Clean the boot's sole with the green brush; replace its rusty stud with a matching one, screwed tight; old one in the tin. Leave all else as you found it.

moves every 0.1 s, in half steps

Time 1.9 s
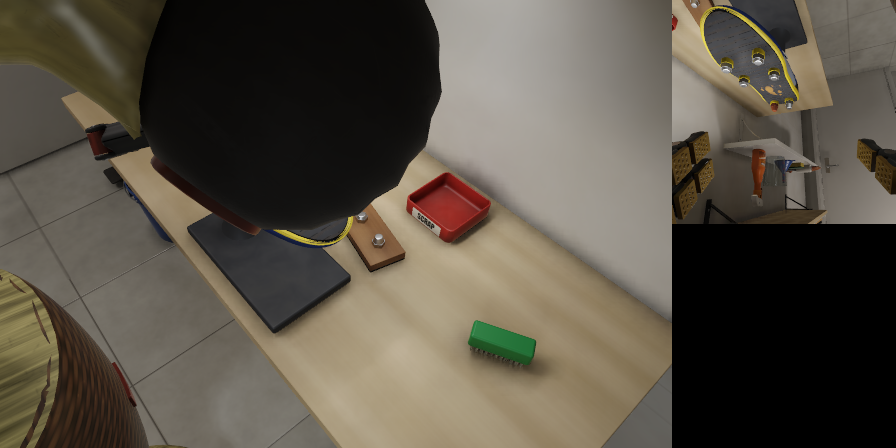C549 R477562333472560575406501465132e412458294

R497498499500500500460
R503500498496498498460
R514502496487494494460
R525506492477490488500
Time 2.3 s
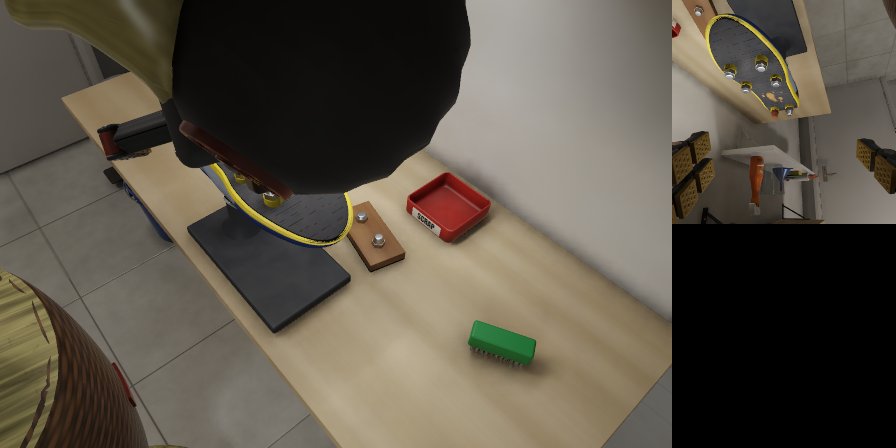C549 R480563333472565571408502462129e413458294

R535510489471488482500
R542512485465484476460
R545514478457478470460
R548516475455474466460
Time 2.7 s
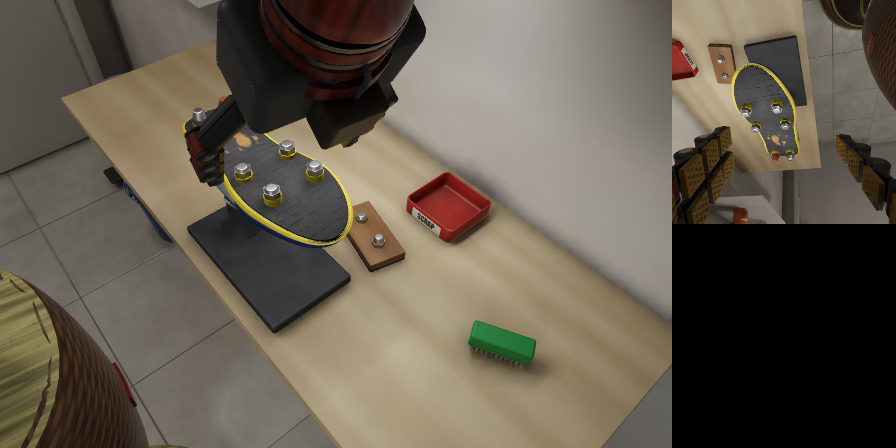C549 R489566329477586546415505448096e412457296

R548518472457472462465
R549516469460470459500
R549514469462466458500
R551514473465464456500
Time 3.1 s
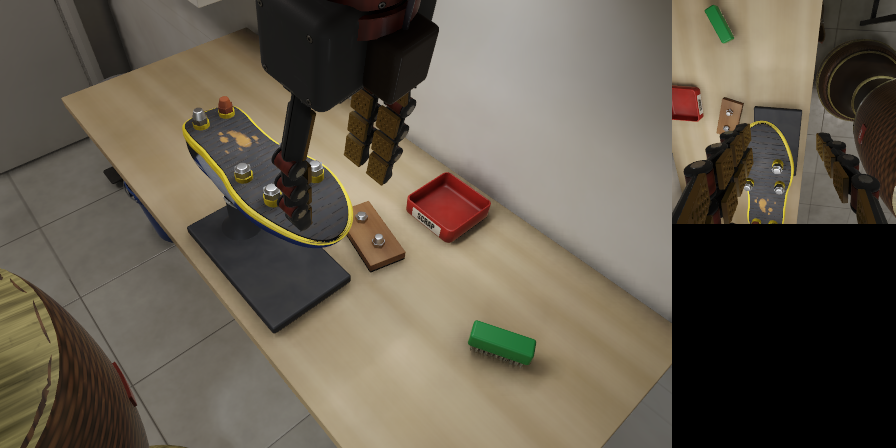C549 R500571323497599515432509427066e409456298

R553516476468462456500
R556514481470462457500
R563514484474460455500
R569514492477458456500
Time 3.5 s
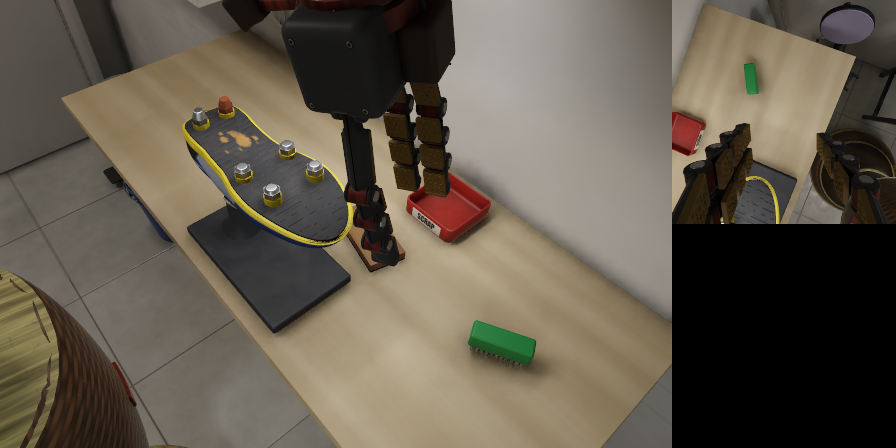C549 R514574320526596498459510409066e405457299

R574514496479456456500
R582512506482454457500
R583514512484456461500
R579512517488460468500
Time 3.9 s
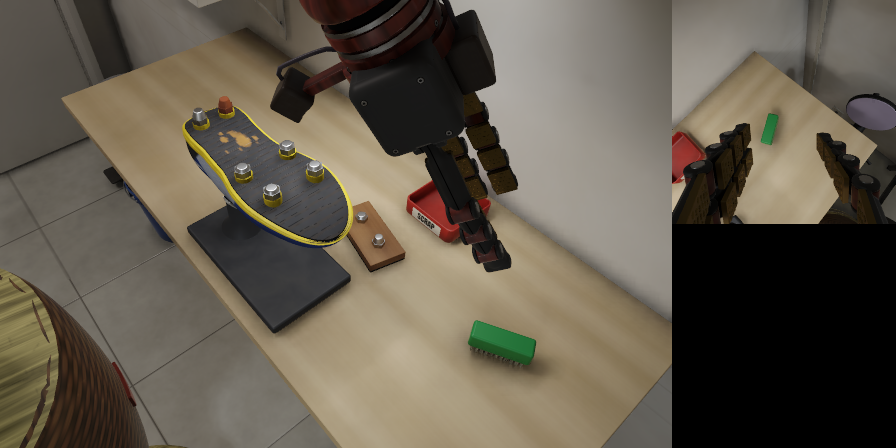C549 R532578322553585500492504400066e410459300

R570508517491466473500
R555504515494474478500
R537504508495482484500
R520500502498490489500
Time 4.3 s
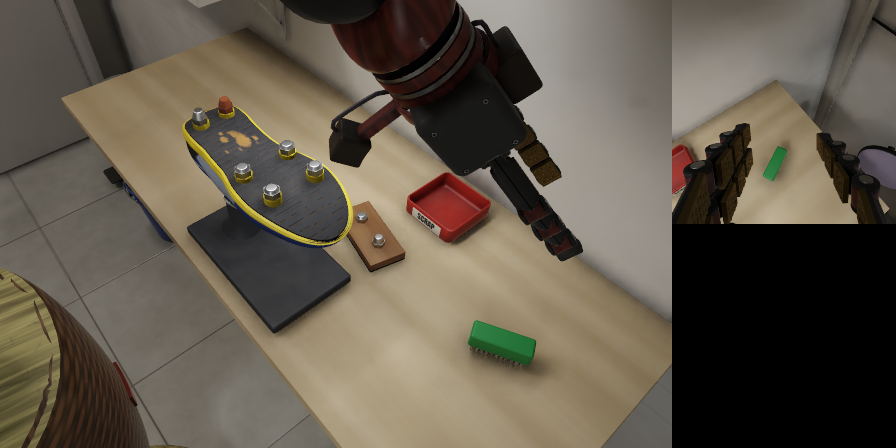C549 R543579325563577506510500400066e417462301

hold
hold
hold
hold
hold
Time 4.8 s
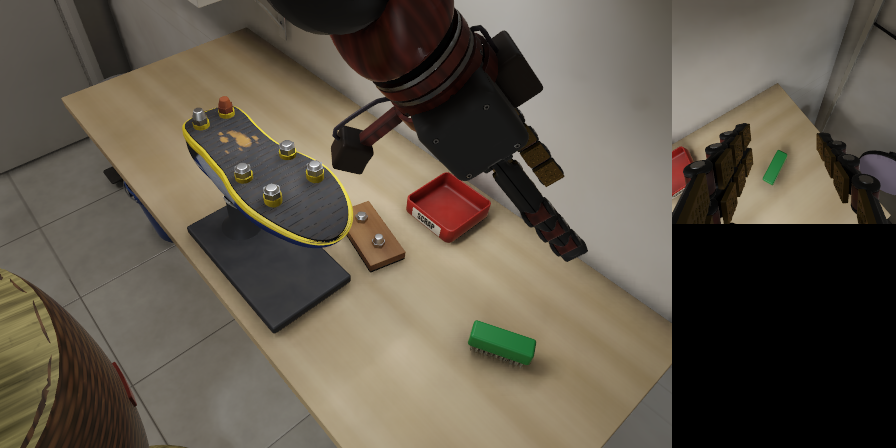C549 R543580325564577507510500401066e417462301

R499496498
R498494497
hold
hold
R497496499
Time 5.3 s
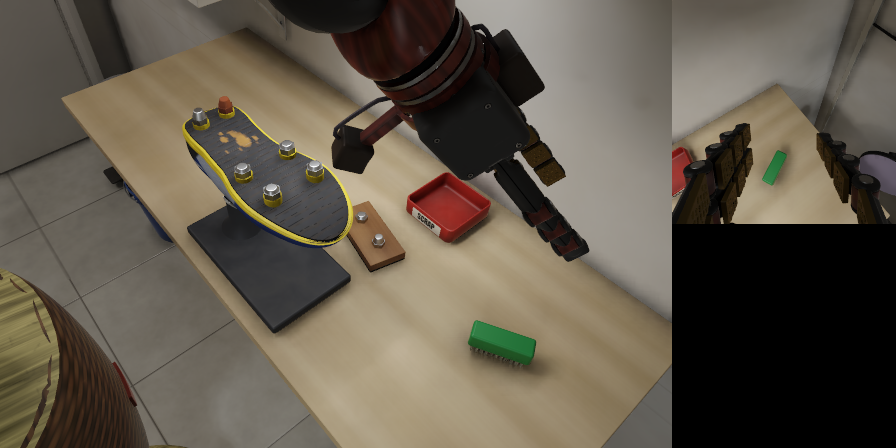C549 R543579325564576507510500401066e417462301

R497496499
hold
R497504499e508504502
R499512498e508514502
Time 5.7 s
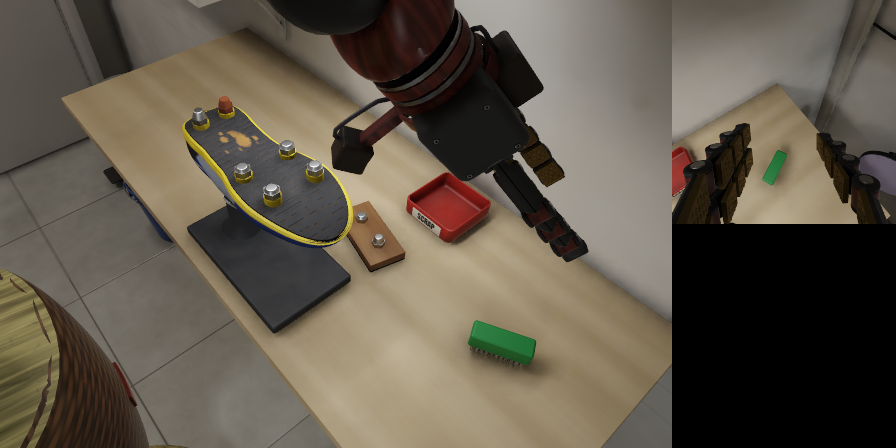C549 R543579325564576507510500401066e417462301

R499524498e505526501
R497534499e505536501
R497540499e505542501
R497542499e505546501
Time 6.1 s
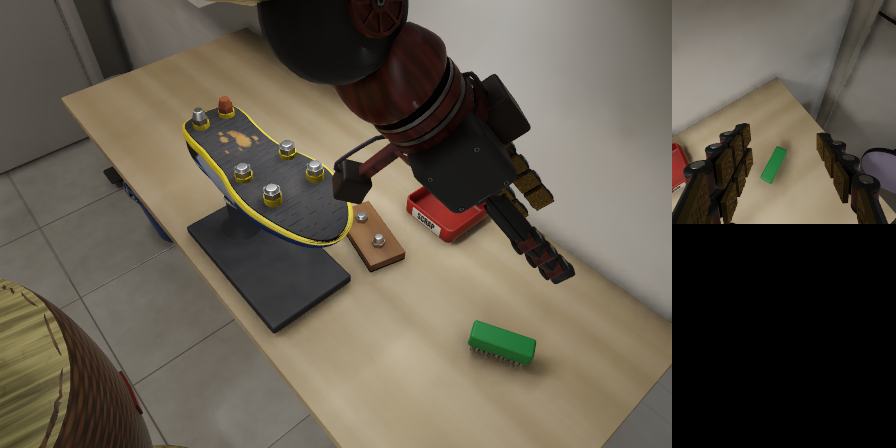C549 R543588325564577507510500401066e418469302

R496542498e504546500
R497538499e503544501
R499540498e505546501
R499540498e505546501
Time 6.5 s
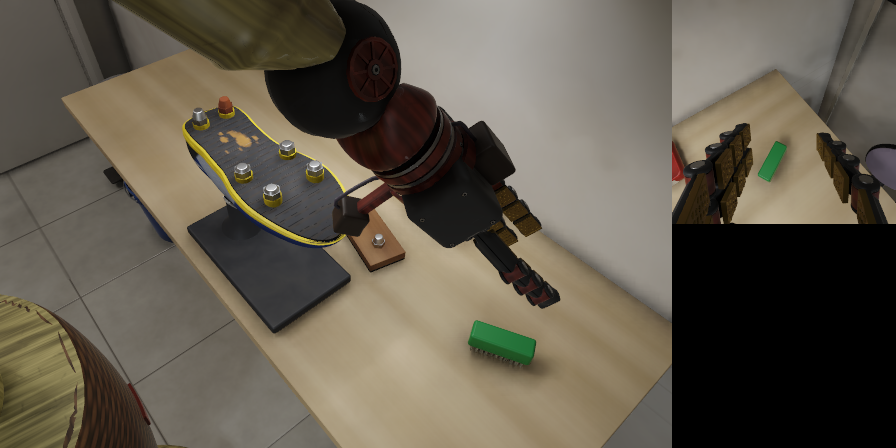C549 R543598325564577507510500401066e418479301

R499542498e505546501
R497540499e503546501
R497540499e503546501
R497540499e503546501
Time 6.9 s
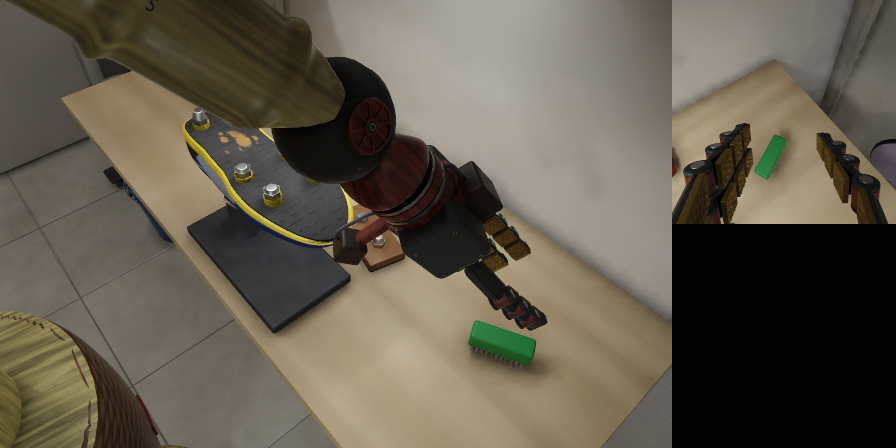C549 R543608325564577507510500401066e418488301

R499540498e505546501
R499542498e505546501
R499540498e504546500
R497538499e503544501
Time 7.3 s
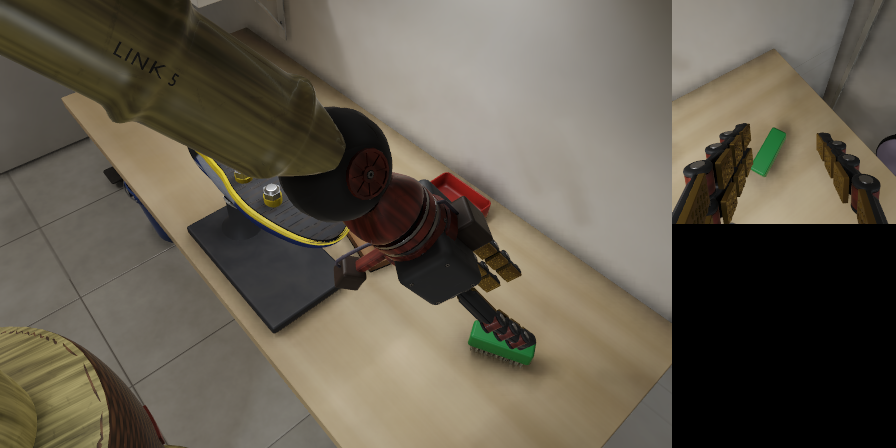C549 R543617325564577507510500401066e418498301

R497536499e503542501
R497538499e505542501
R497538499e505542501
R499536498e503542501
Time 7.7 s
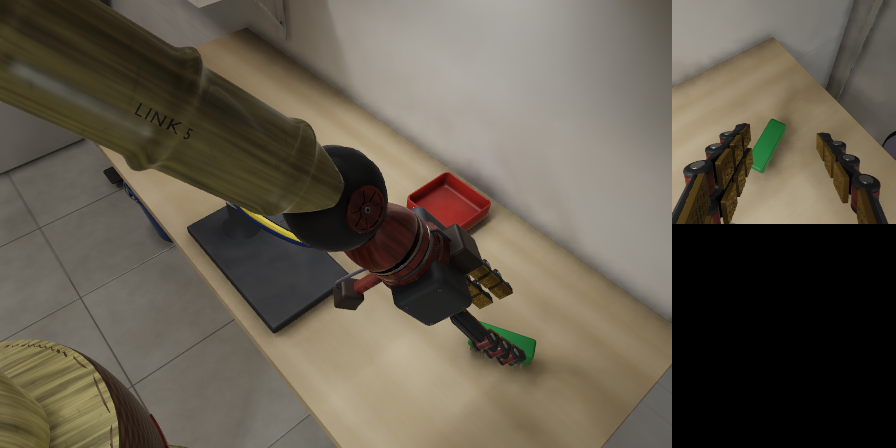C549 R543626325564577507510500401066e418507301

R499536498e503544501
R497536499e503542501
R497528499e503536501
R500518500e500528500
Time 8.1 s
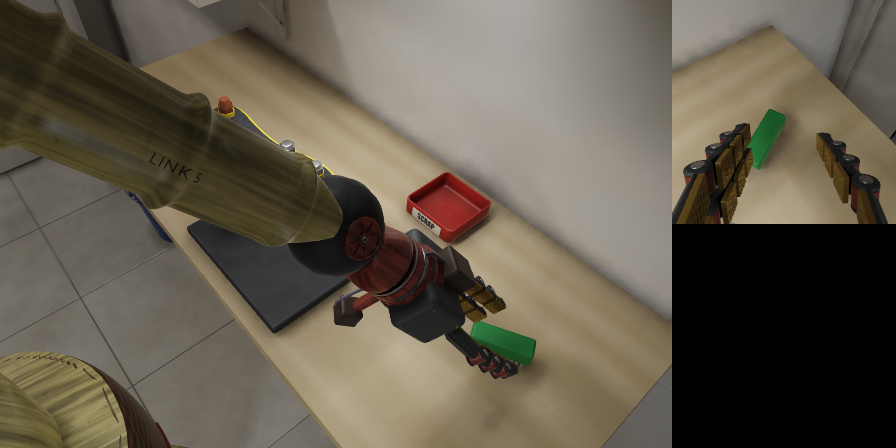C549 R543633325564577507510500401066e417515301

Re503516501
R497500499
hold
hold
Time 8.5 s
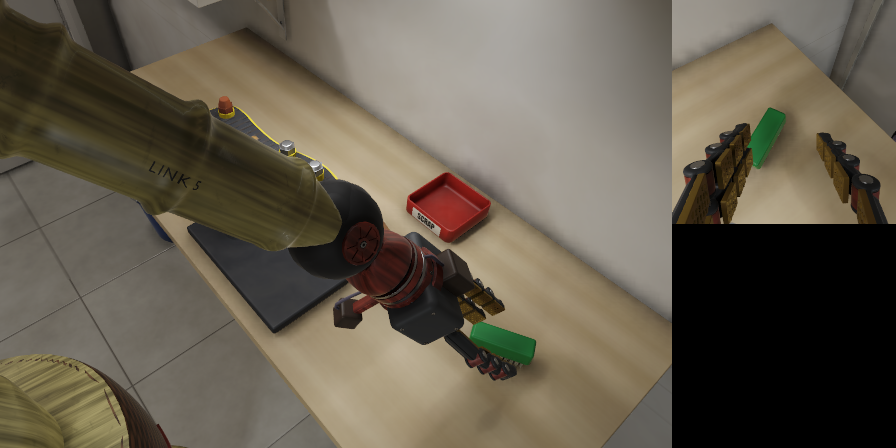C549 R543634325564577507510500401066e417517301

hold
R510500506500506504483
R520502514502516511500
R532504523500524516500
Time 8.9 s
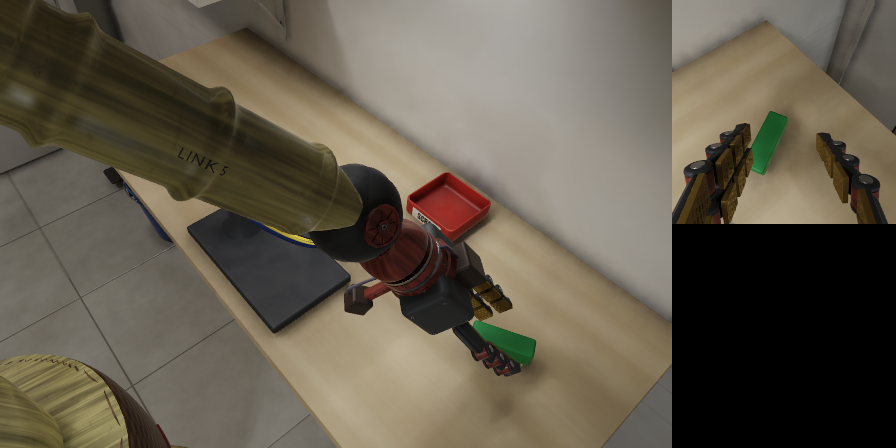C549 R546635327560580502503501400063e420518303

R537506527499530519500
R528510525501536518500
R514516520503540512500
R501516513503538510500
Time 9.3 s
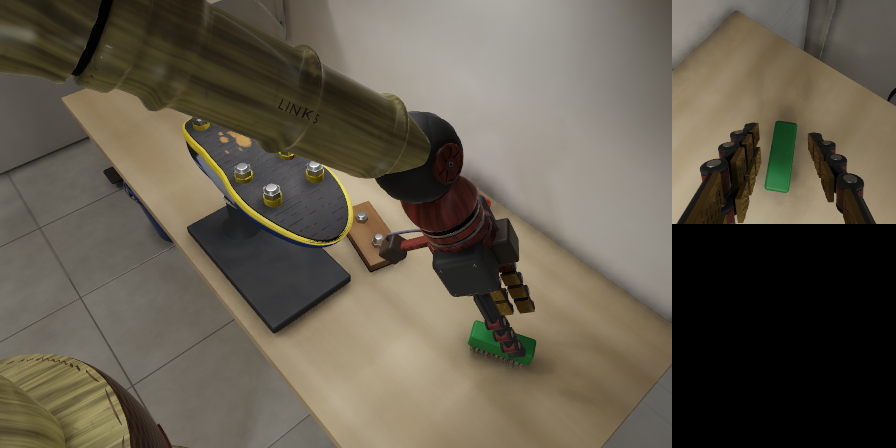C549 R551638332549587488476500403049e432522309

R497518511502532508500
R498522508500522504500
R498532504501514502500
R498532501
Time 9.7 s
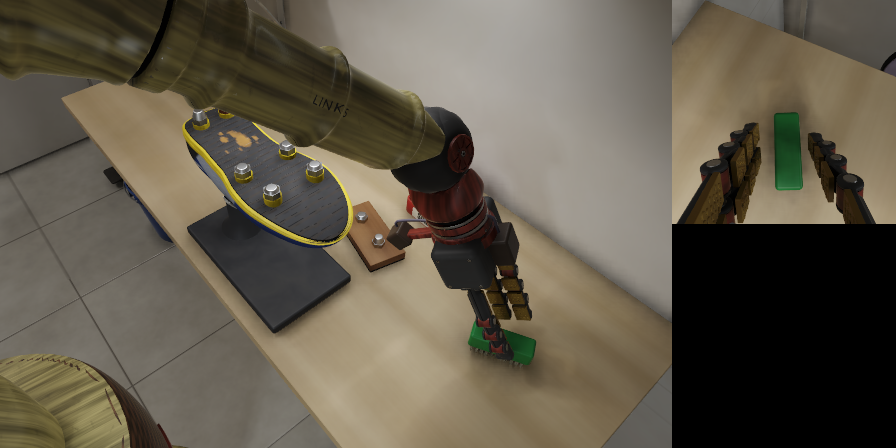C549 R551643334544588482462500408049e438525313

R497530499500500500470
R497518499
R497504499500500500500
hold
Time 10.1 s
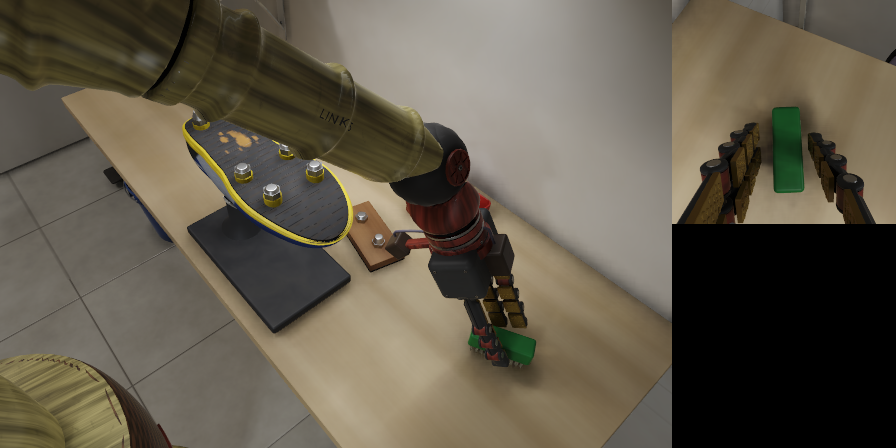C549 R551648334543588482461500408047e440527314

hold
hold
hold
hold
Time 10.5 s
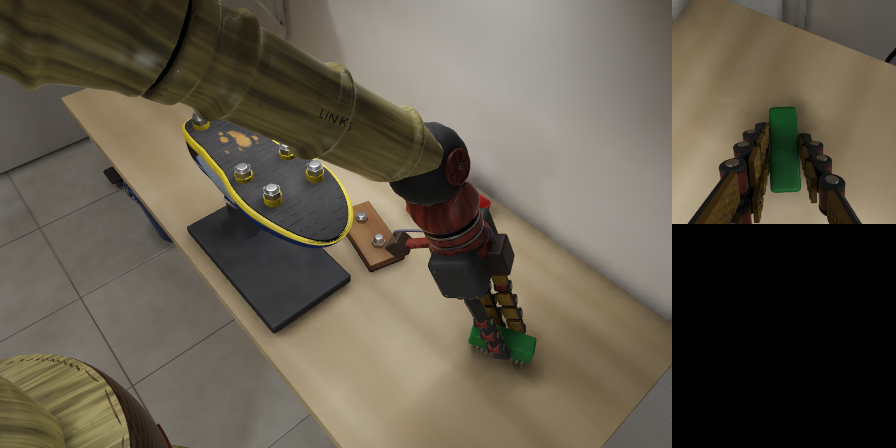C549 R551648334543588482461500408028e440527314

hold
hold
hold
hold
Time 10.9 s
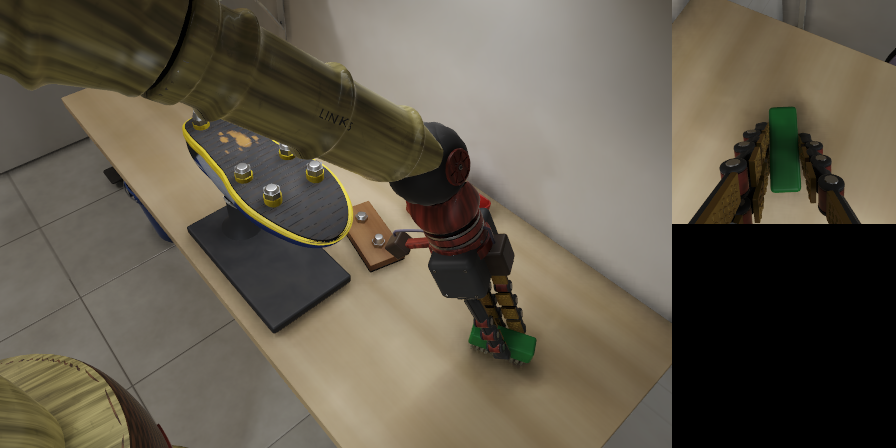C549 R551648334543588482461500408027e440527314

hold
hold
R499468498500498500500
R499440498500494500500
R496426498502482499500
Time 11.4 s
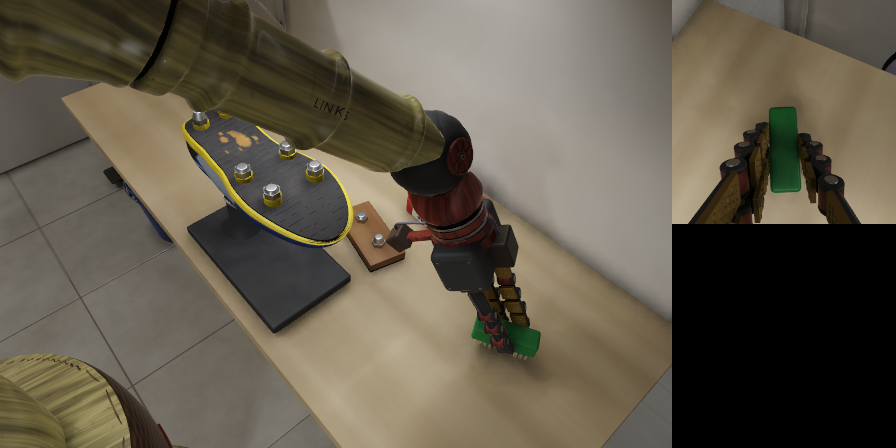C549 R551642334544588483463500407027e437524313

R493434495500468500500
R493436495500462500500
R486436496501462502500
R478426501500462500500
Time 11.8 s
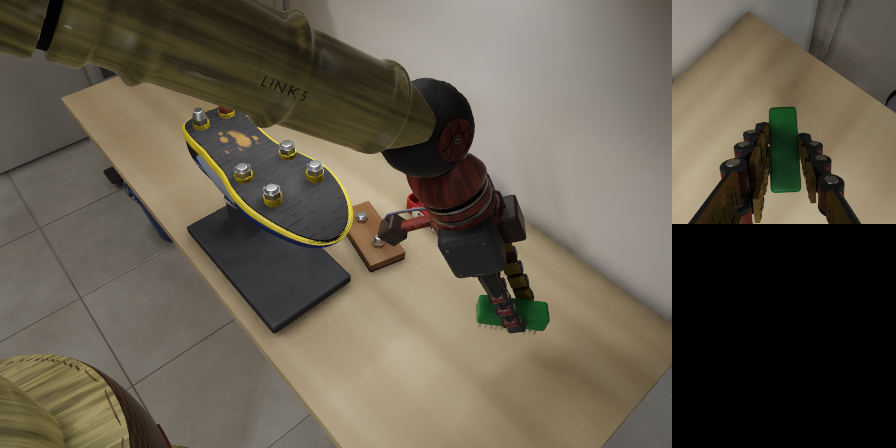C549 R549629333547588495488500401027e428518307

R465414507500460500500
R451406512498462501500
R442404515498466501500
R433408520499470503500
